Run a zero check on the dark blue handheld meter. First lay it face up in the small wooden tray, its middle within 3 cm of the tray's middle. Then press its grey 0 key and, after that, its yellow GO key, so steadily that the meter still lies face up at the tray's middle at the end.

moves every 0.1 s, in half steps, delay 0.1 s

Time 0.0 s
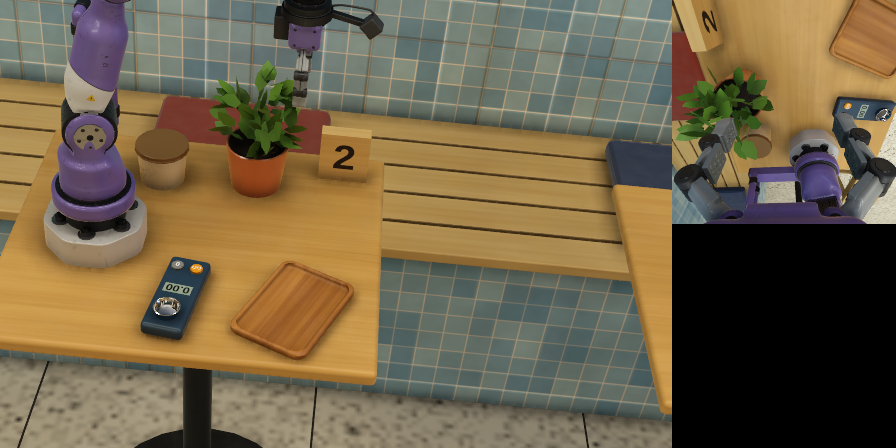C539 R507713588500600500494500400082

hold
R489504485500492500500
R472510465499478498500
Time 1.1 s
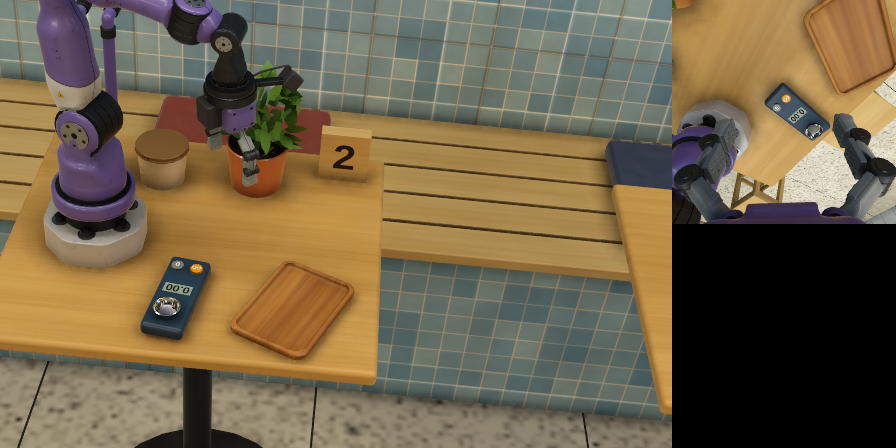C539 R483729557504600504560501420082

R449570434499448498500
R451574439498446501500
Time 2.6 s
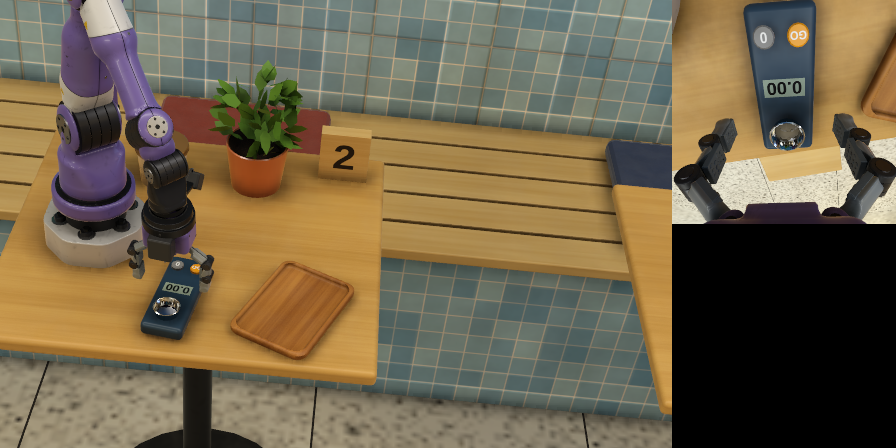C539 R467762537502600509598500479082

R502534514
R502528508
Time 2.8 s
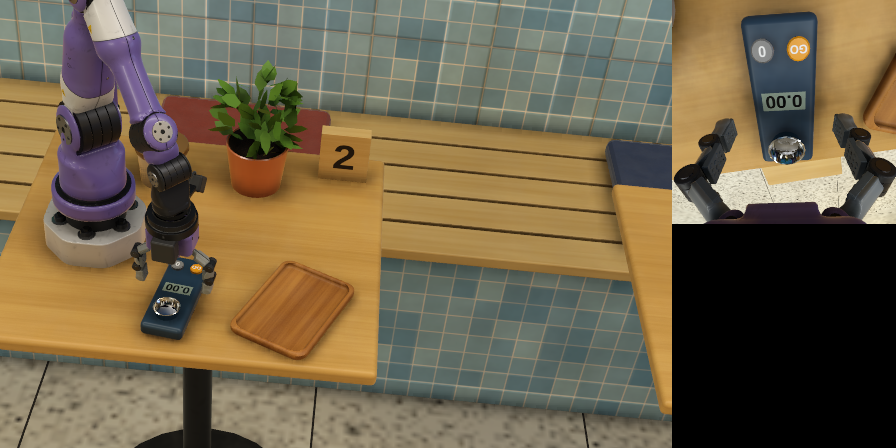C539 R467766539501600509598500480082

R501520502
R500512500
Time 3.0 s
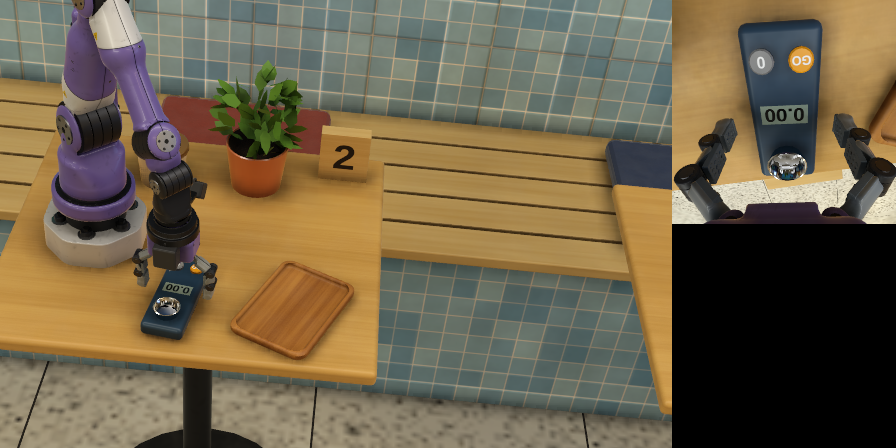C539 R467769540501600509598500480082

hold
hold
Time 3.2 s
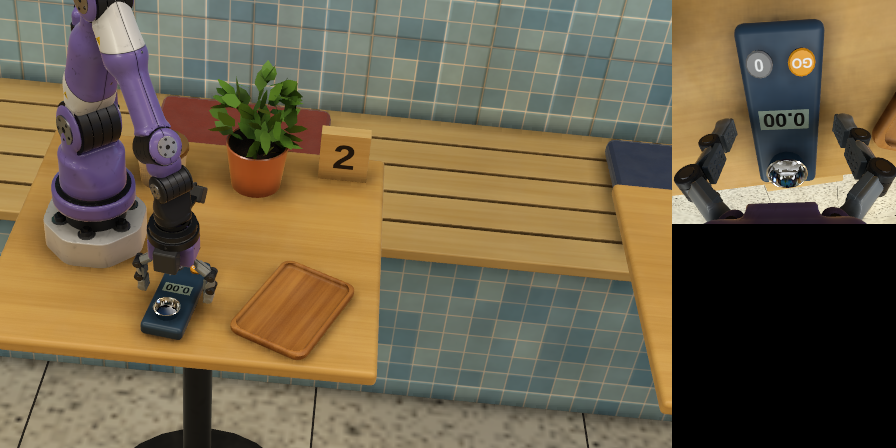C539 R468771540501600509598500480082

R500500500500500500463
hold
hold
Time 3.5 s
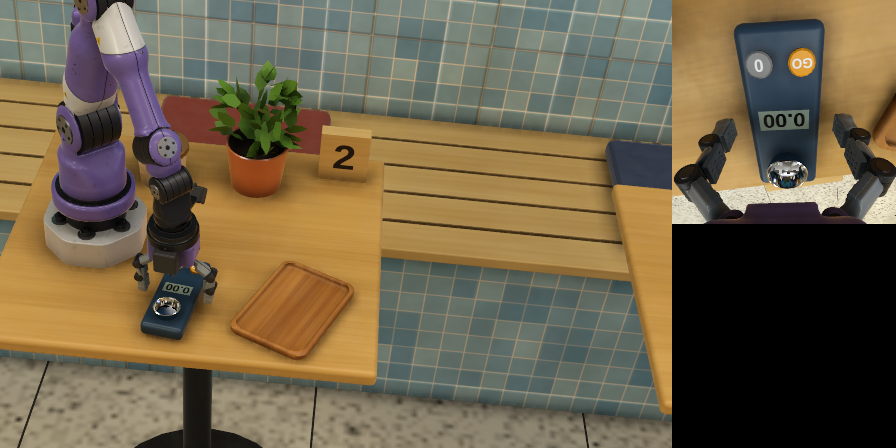C539 R467771540501600509598500480082

hold
hold
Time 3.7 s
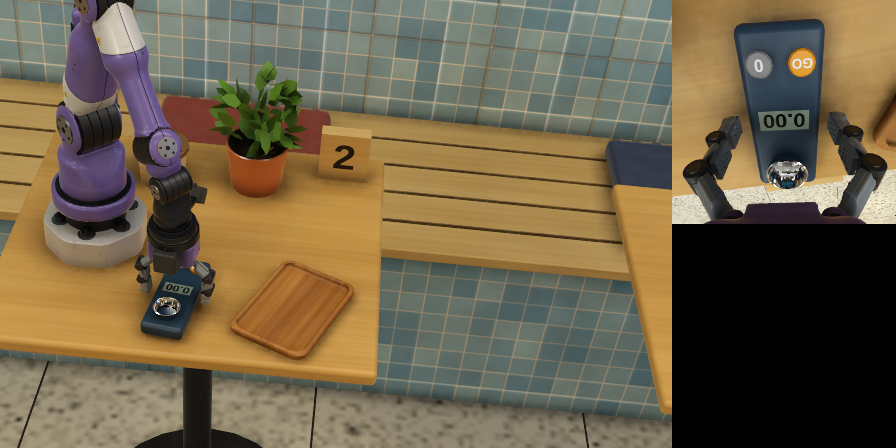C539 R467771540501600509598500480067

hold
hold
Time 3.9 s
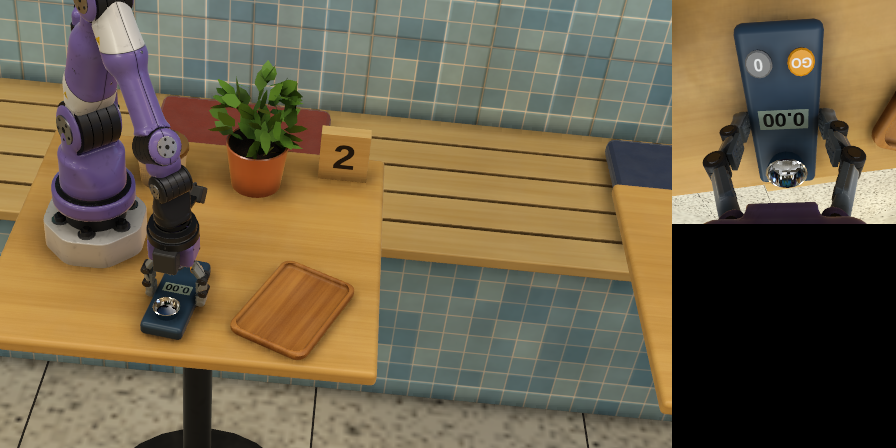C539 R468771540502600509598500480059

hold
R503486501500502500500
R509468500500504500500
R532452498500508500500
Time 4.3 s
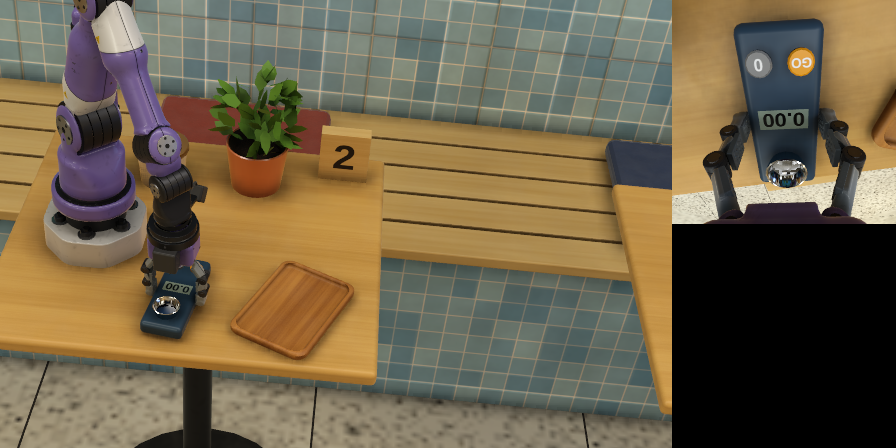C539 R468769540502600509598500479059

R556444498500512500500
R576456497500516500500
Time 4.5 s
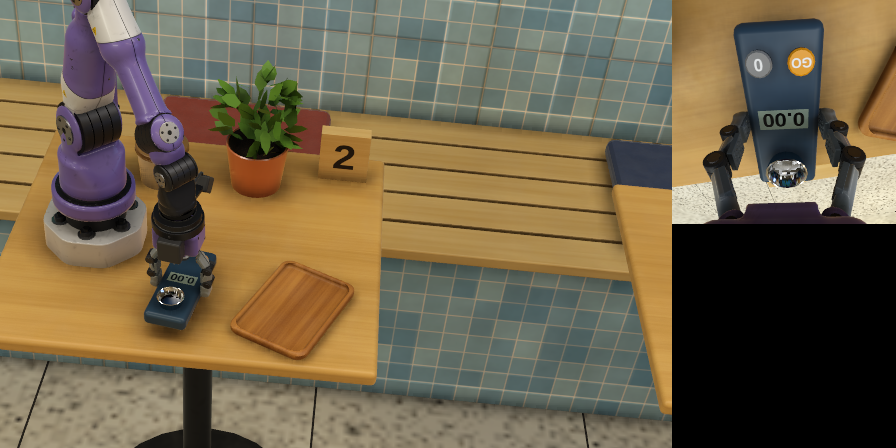C539 R471764540502600508597500477059

R591476497500518500500
R600496497502518499500
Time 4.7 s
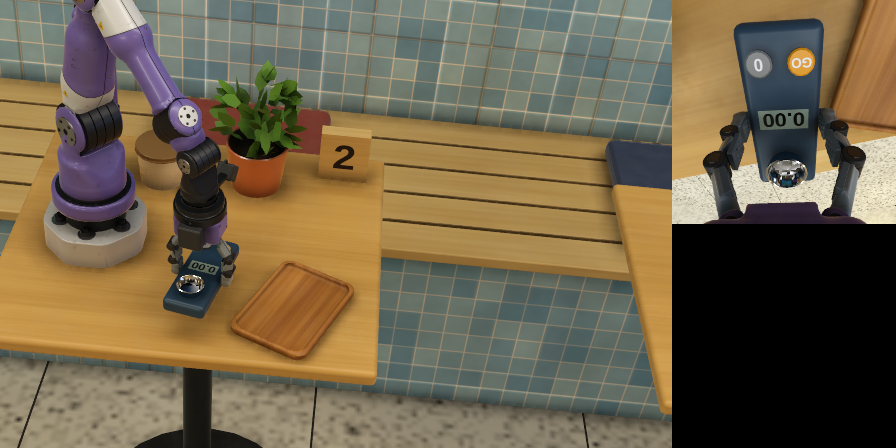C539 R479759540502600508596501471059

R598508498501516497500
R590520497498516496500
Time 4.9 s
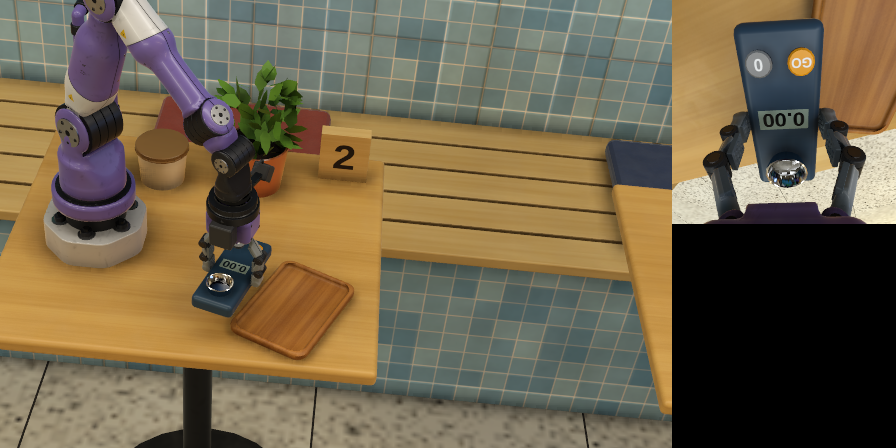C539 R490758539501600508593502464059

R576526497498514496500
R556526498501510497500
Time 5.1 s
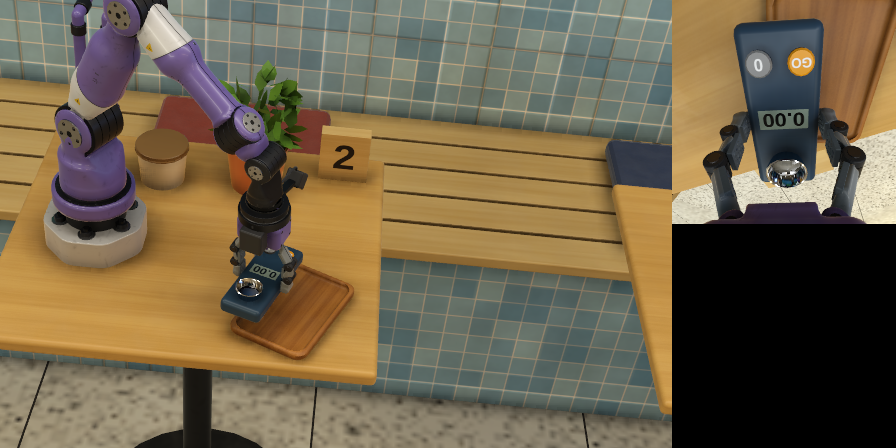C539 R500760539502600508591501459059

R537524498501508497500
R517514499
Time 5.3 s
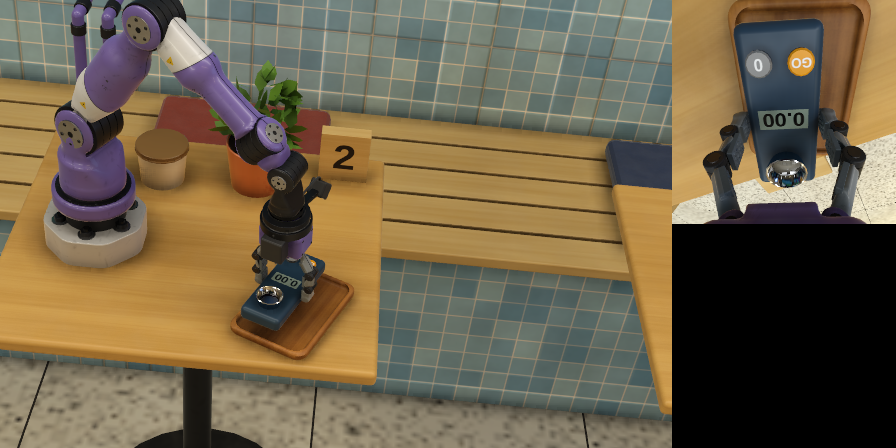C539 R506763539503600508590501455059

R504504500
hold
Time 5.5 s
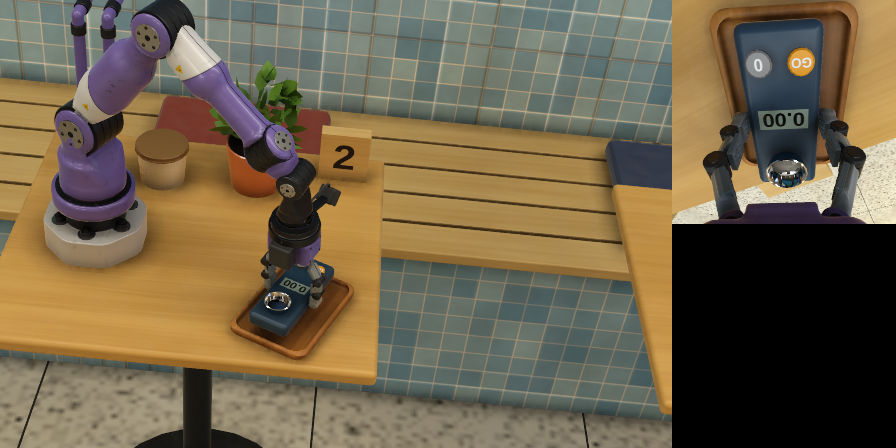C539 R508765539504600508589500454059

hold
R502506499
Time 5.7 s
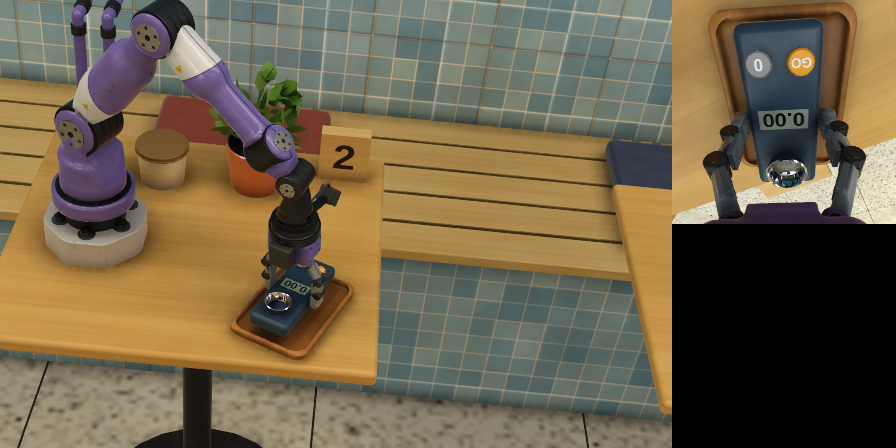C539 R508765539504600508589500454059

R504512500499500503500
R503514501
